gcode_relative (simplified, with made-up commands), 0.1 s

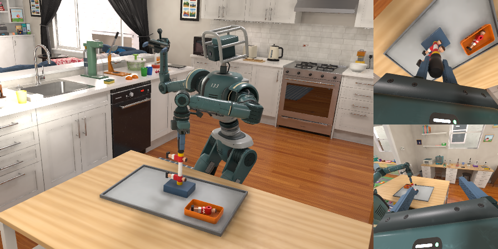R 298 -359 557, 67 74 -7, 73 -65 21, 110. L 480 360 229, -1 0 -100, 27 96 0, 30. Base. Camera 1136 1557 792, -47 -82 -32, -87 48 4

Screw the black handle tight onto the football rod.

T2 G91 G1 X0.0 Y0.0 Z0.0 A0.0 B0.0 C-0.2 S45.6
